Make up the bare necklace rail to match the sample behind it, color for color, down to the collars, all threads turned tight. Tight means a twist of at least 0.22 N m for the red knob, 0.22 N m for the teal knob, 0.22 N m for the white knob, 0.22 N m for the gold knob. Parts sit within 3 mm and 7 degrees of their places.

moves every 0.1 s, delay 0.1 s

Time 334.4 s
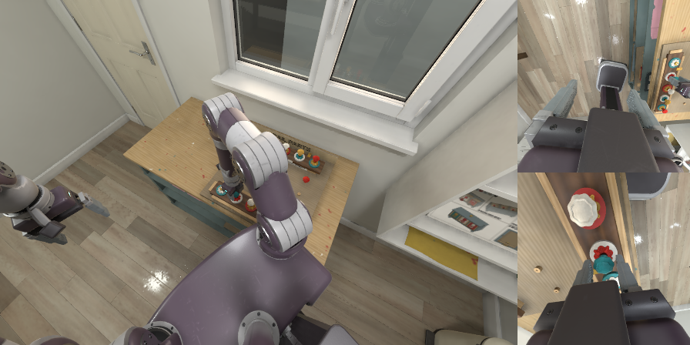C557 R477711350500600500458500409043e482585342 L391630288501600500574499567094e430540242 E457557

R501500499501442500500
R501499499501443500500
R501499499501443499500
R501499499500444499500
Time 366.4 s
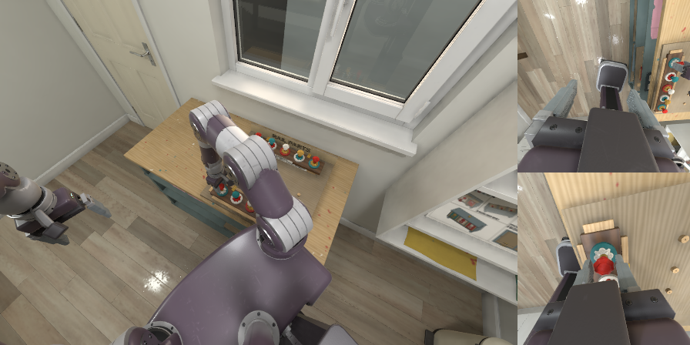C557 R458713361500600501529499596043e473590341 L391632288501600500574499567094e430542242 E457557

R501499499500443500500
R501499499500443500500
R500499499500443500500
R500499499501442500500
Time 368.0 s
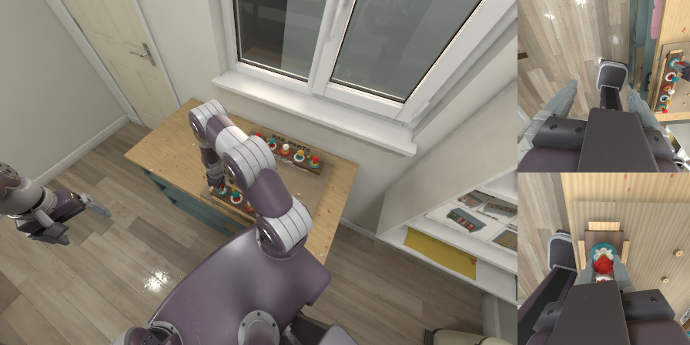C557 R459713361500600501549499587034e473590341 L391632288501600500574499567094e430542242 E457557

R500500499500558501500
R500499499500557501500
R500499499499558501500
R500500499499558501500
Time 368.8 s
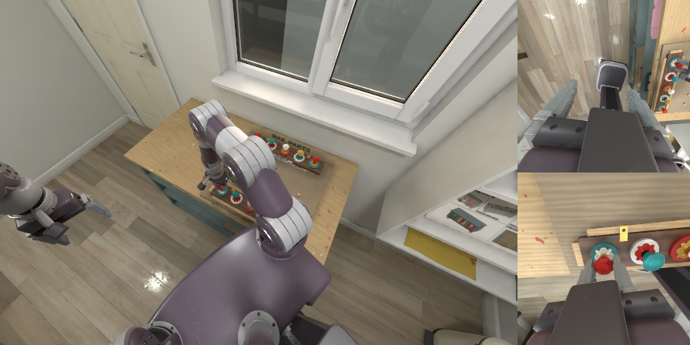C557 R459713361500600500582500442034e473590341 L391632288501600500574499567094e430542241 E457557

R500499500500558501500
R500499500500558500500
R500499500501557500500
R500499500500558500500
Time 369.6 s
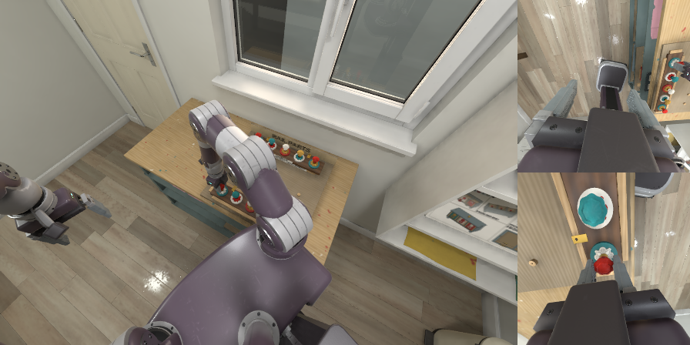C557 R459713361500600500444500417034e473590342 L391632288501600500574499567094e430542242 E457557

hold
R500499500501500501500
hold
R500499500500500500500
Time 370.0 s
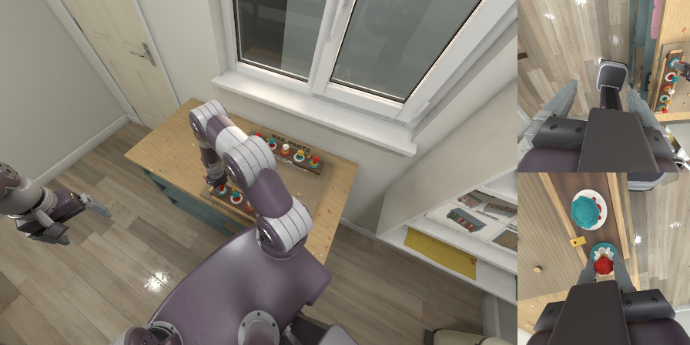C557 R458713361500600501442500418034e473590341 L391632288501600500574499567094e430542242 E457557

hold
hold
R500499500501476500510
R500499500501453500509
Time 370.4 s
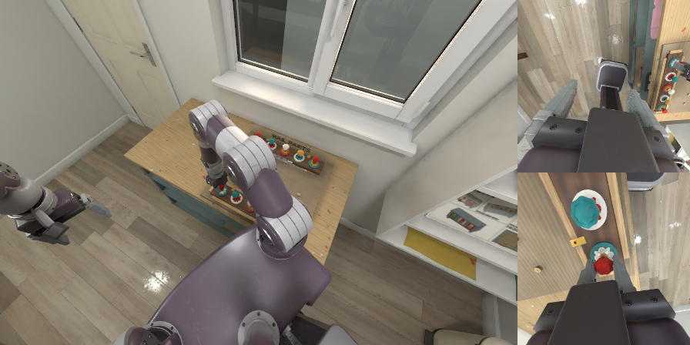C557 R459713361500600500452500412034e473590341 L391632288501600500574499567094e430542242 E457557

R500499500500442500500
R500499500500442500500
R500499500500443500500
R500500500500443500500
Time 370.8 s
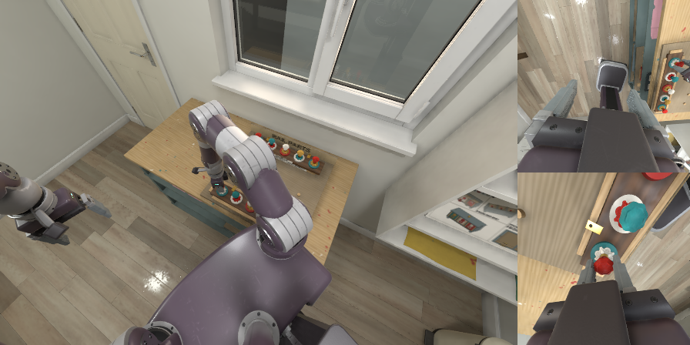C557 R458713361500600500533500406043e473590341 L391632288501600500574499567094e430542242 E457557

R501500499500442500500
R502499498500442500500
R501499498500443500500
R501499499500443500500
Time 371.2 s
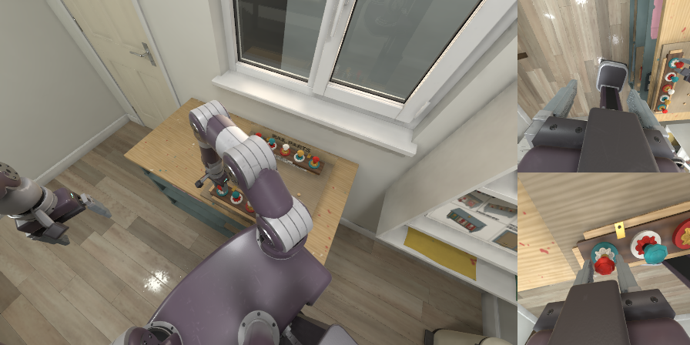C557 R459713361500600500588500452043e473590341 L391632288501600500574499567094e430542242 E457557

R501499499500442500500
R501499499501443500500
R500500499501443500500
R500500499500442500500
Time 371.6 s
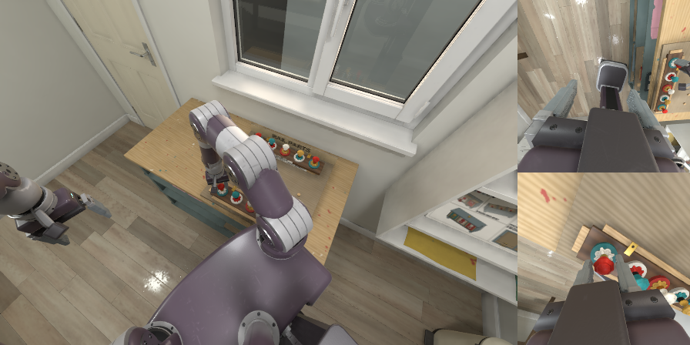C557 R459713361500600501590500543043e473590341 L391632288501600500574499567094e430542242 E457557

R501499499500443499500
R501499500500443500500
R500499499500443500500
R500499499501442500500
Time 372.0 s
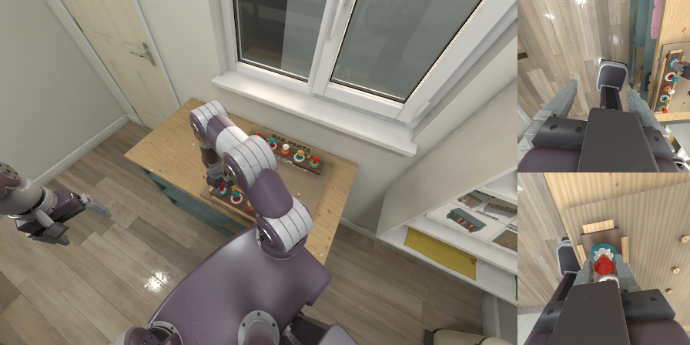C557 R459713361500600500529500596043e473590341 L391632288501600500574499567094e430542242 E457557

R501499499501442500500
R501499499501442500500
R501499500500443500500
R500499500500443499500
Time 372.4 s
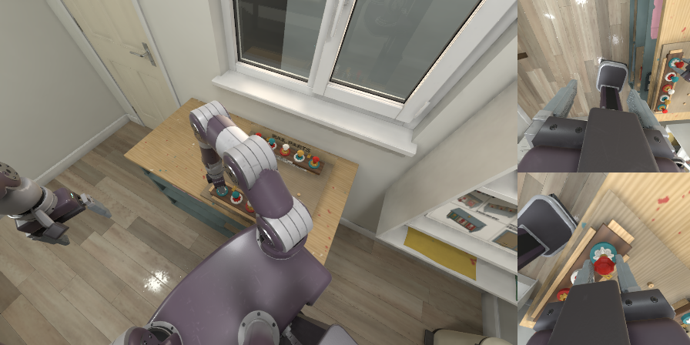C557 R459713361500600500449500586043e473590341 L391632288501600500574499567094e430542242 E457557

R500499499501443500500
R501499499501450500486
R501499499500489500500
R500499500500532500500
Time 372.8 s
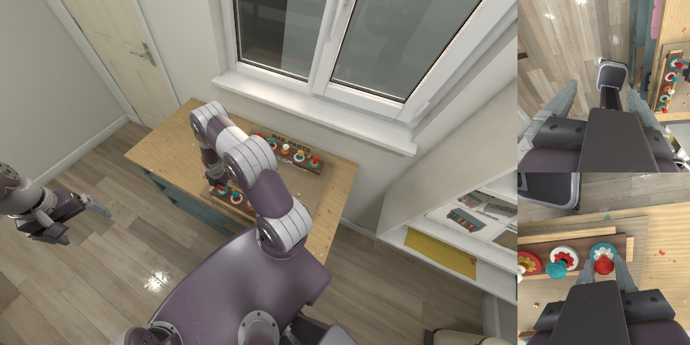C557 R459713361500600500410500544034e473590341 L391632288501600500574499567094e430542242 E457557

R500499499500553500500e497499503 Le499501501
R500499499500558500500
R500499499500558500494
R500499499500557501500
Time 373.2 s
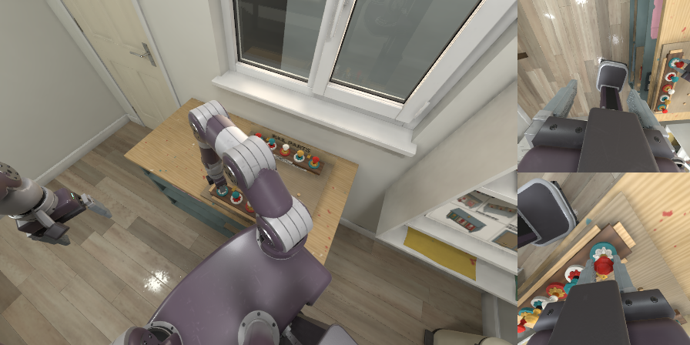C557 R459714361500600501469499595034e472590341 L391632288501600500574499567094e430542242 E457557

R500499499500557501500
R500499499500557500500
R500499499499557500500
R500499499500557501500
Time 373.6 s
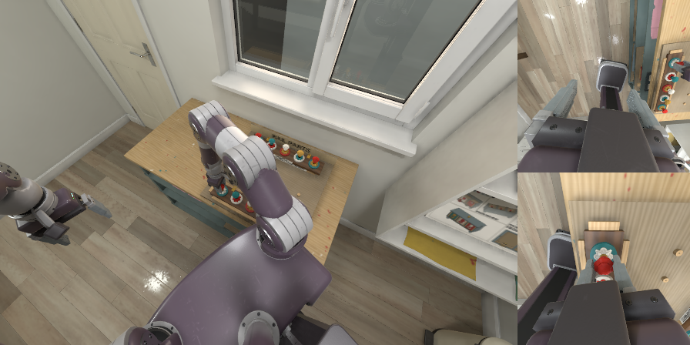C557 R459714361500600501550499587034e473590341 L391632288501600500574499567094e430542242 E457557

R500499499500557501500
R500499500499558501500
R500499499499559501500
R500499500500558501500
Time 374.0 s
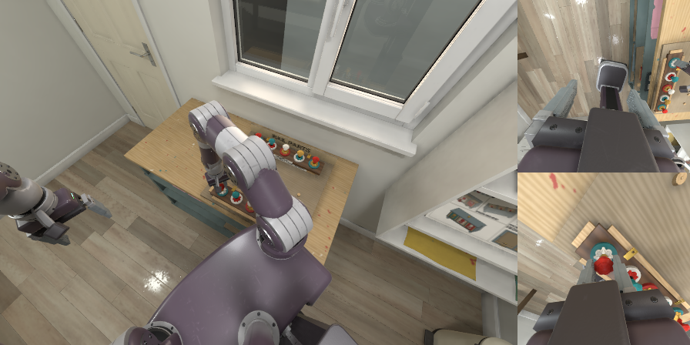C557 R459714361501600500598499522034e473590341 L391632288501600500574499567094e430542242 E457557

R500499500500558501500
R500499500500557501500
R500499500500558501500
R500499500501557501500
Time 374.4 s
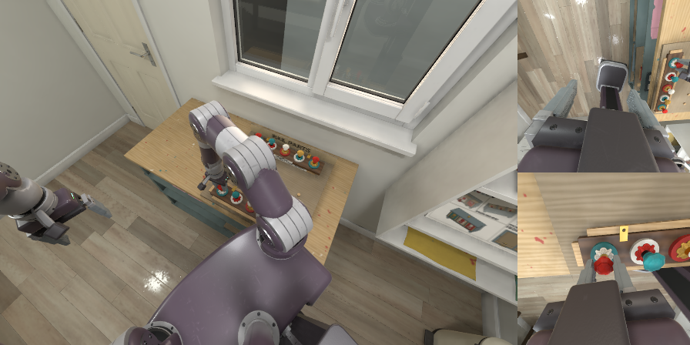C557 R459714361500600500581500442034e473591342 L391632288501600500574499567094e430542242 E457557

R500499500501557501500
R500499500501557501500
R500499500501558501500
R500499500500557500500
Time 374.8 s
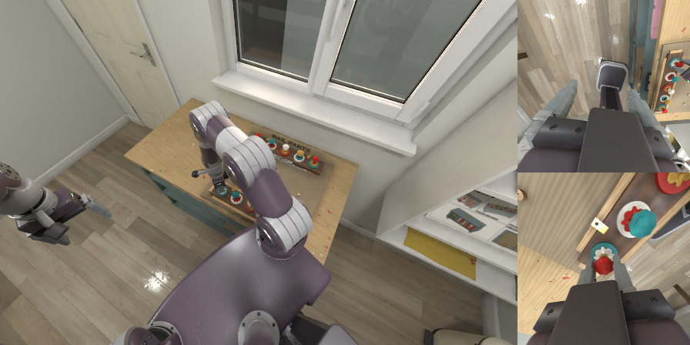C557 R459714361500600500511500401034e473591341 L391632288501600500574499567094e430542242 E457557

R500499500500557500500
R500499499500553500500
R500499499500535500500
hold
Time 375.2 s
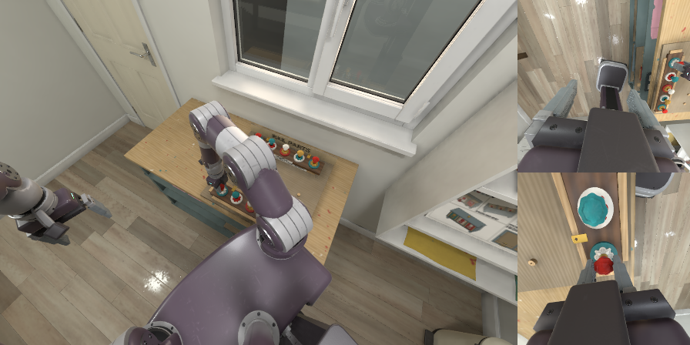C557 R458714361500600500444500417034e473591341 L391632288501600500574499567094e430542242 E457557

hold
hold
R500499499501477500510
R500499499501454500509
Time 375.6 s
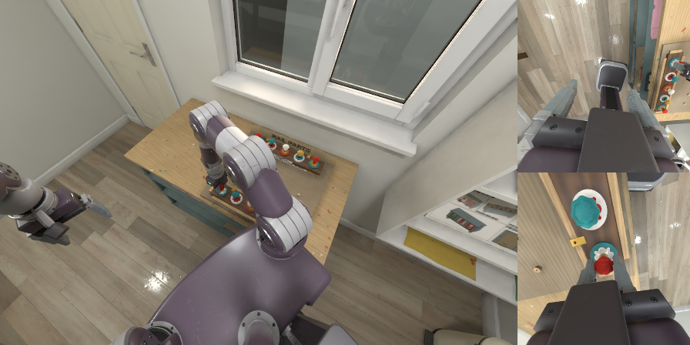C557 R458714361500600500452500412036e473591341 L391632288501600500574499567094e430542242 E457557

R501499499500443500500
R501499499500443500500
R501499500500443500500
R501499499500443500500
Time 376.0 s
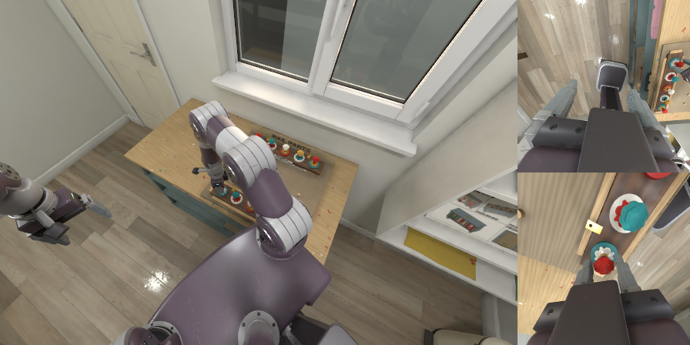C557 R458714361500600501532501405043e473590341 L391632288501600500574499567094e430542242 E457557

R501500499500442500500
R500499499500442500500
R500499500500443500500
R500499500501450500486
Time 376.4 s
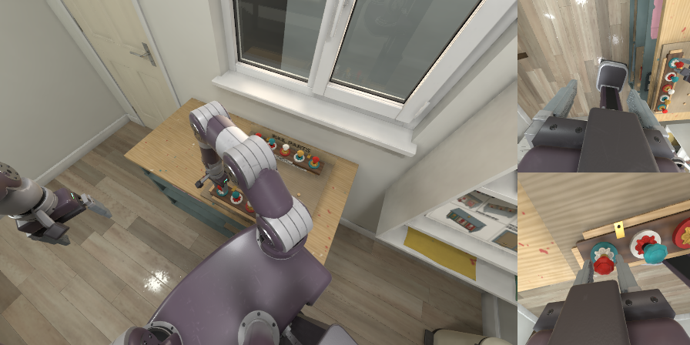C557 R458714361500600500592500461043e473591341 L391632288501600500574499567094e430542242 E457557

R501499499500489500500
R500499499500531500500
R500499499500553500500
R500499499500554500494
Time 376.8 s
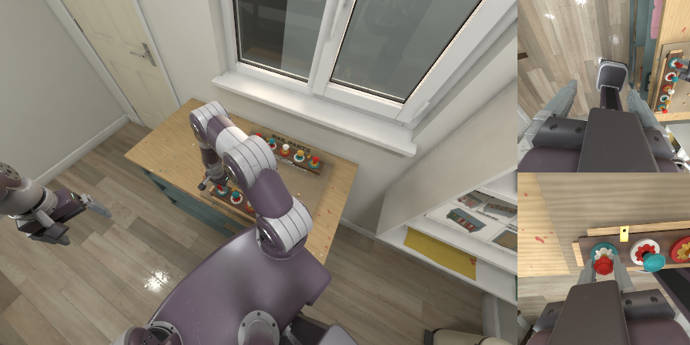C557 R458714361500600500582500442034e473591341 L391632288501600500574499567094e430542242 E457557

R500499499500535500500
R500499499500514500500
hold
hold
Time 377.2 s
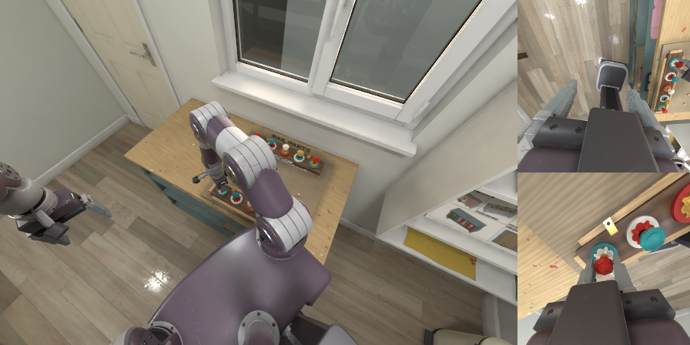C557 R458714361500600501560500420034e473591341 L391632288501600500574499567094e430542242 E457557

R500499499500523500500
R500499499500541500500
R500499499500532500500
R500499499500514501500
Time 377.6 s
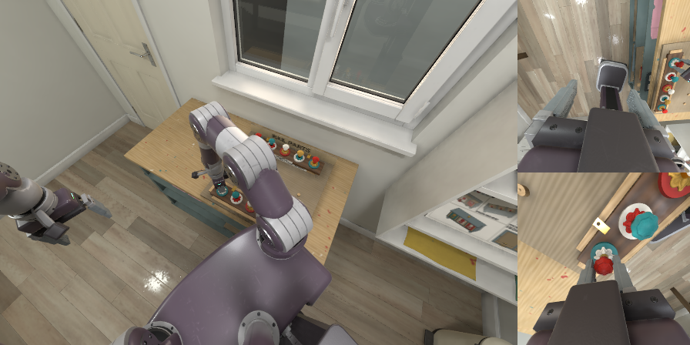C557 R458714361500600500527500404034e473591341 L391632288501600500574499567094e430542242 E457557

hold
R501499500500501500500
hold
hold
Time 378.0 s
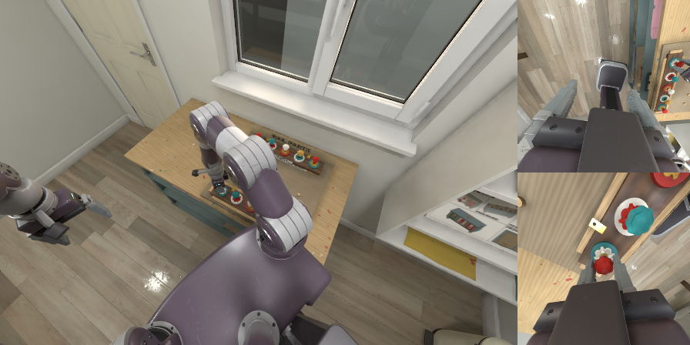C557 R459714361500600501524501403034e473591341 L391632288501600500574499567094e430542242 E457557

hold
hold
R501499500500523500500
R501499500500541500500
R500499499500532500500
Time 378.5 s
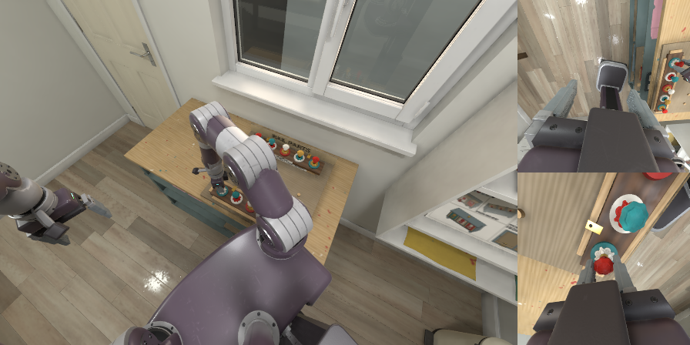C557 R459714361500600501496501400034e473591341 L391632288501600500574499567094e430542242 E457557

R500499499500513500500
hold
hold
R501499499500523500500
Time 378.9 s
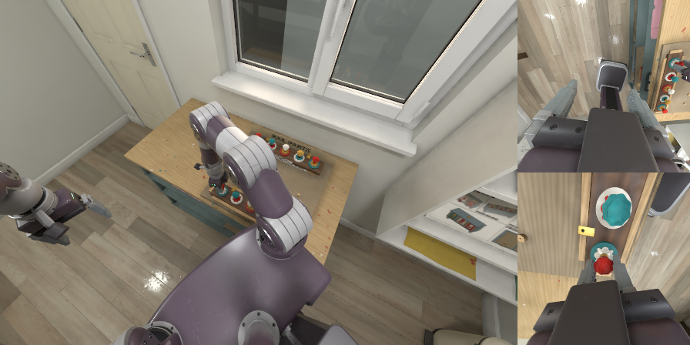C557 R459714361500600501485501401034e473591341 L391632288501600500574499567094e430542242 E457557

R501499499500542500500
R501499499500533500500
R500499499500513500500
hold
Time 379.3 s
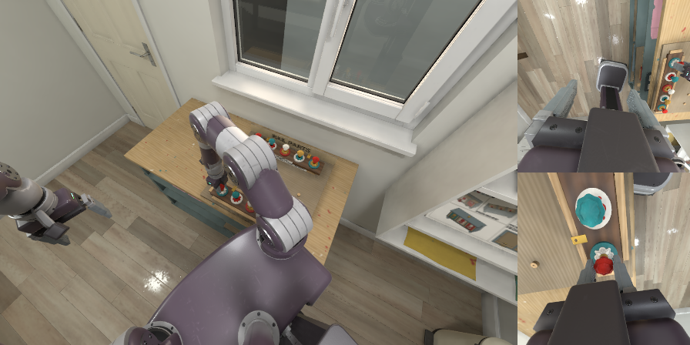C557 R459714361500600501448501415034e473591341 L391632288501600500574499567094e430542242 E457557

hold
R500499499500501500510
R500499499500501500509
hold
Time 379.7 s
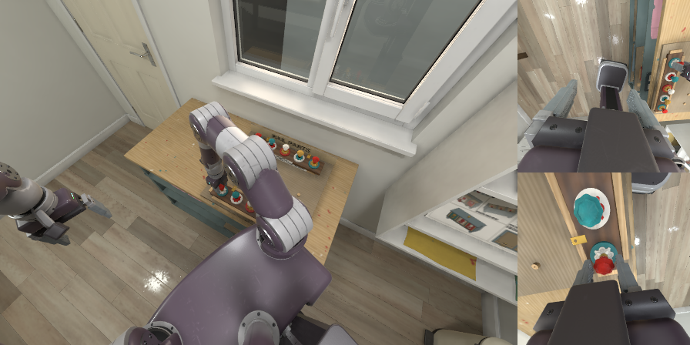C557 R458714361500600500447501415043e473591341 L391632288501600500574499567094e430542242 E457557

hold
R501500499500496500500
R501500499500476500500
R501499500500455500500
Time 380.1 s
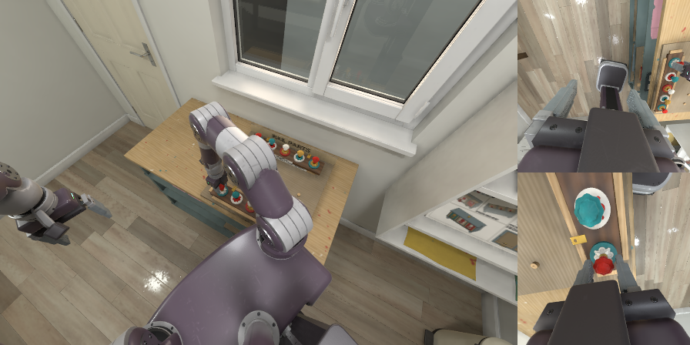C557 R459714361500600500459500409043e473591341 L391632288501600500574499567094e430542242 E457557

R501499500500445500500
R500499499500443500500
R500499499500443500500
R501499499500443500500
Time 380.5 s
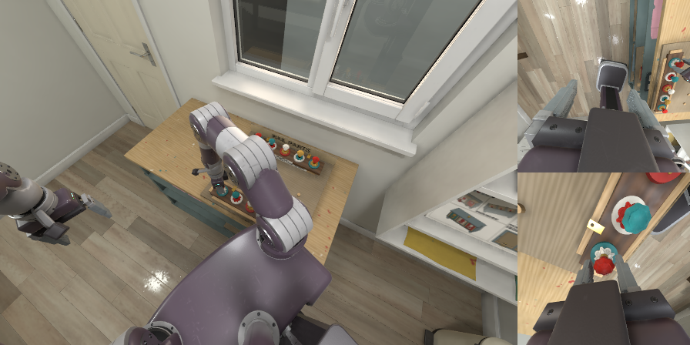C557 R458714361500600500539500408043e473591341 L391632288501600500574499567094e430542242 E457557

R501499499500443500500
R501499499500443500500
R500499500500443500500
R500499500500442500500
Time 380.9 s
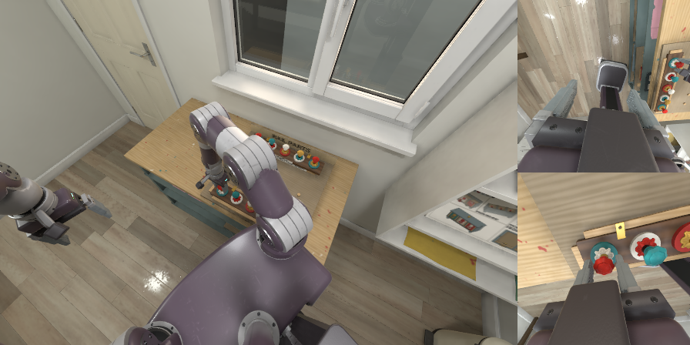C557 R459714361500600500594500466043e473591341 L391632288501600500574499567094e430542242 E457557

R500499499500442500500
R501499499500450500487
R501499499500488500500
R501499499500531500500
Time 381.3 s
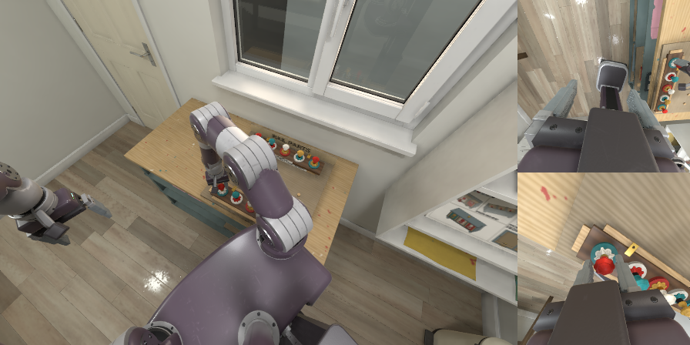C557 R459714361500600500597500524035e473591341 L391632288501600500574499567094e430542242 E457557

R500499499500554500500
R500499500500554500500
R500499500500535500493
R500499499500514500500
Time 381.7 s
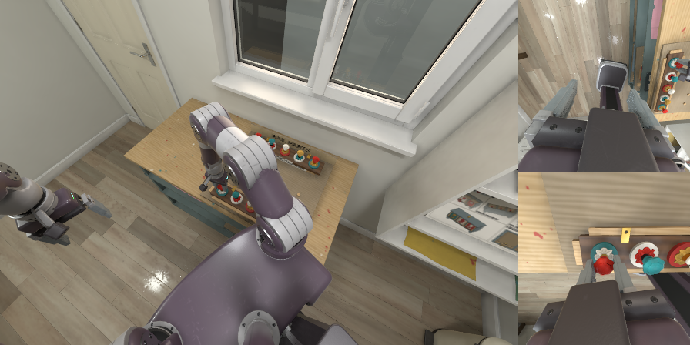C557 R459714361500600500591500459034e473591341 L391632288501600500574499567094e430542242 E457557

hold
hold
R500499499500523501500e498499503 Le499501501
R500499499500542501500
